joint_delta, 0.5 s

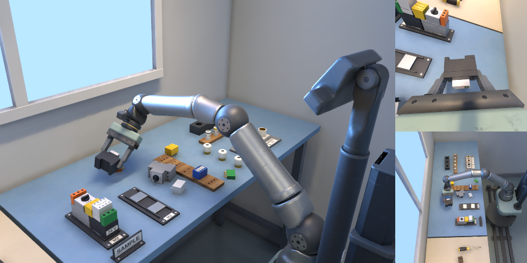R joints 2 42 8 60 40 79 65, 679 185 74, -1 71 -71, 94 26 24, 68. Torso joints 310. Base. Camera -223 817 698, 57 -70 -43, -76 -64 2

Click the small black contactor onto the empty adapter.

R526435541593487468278490
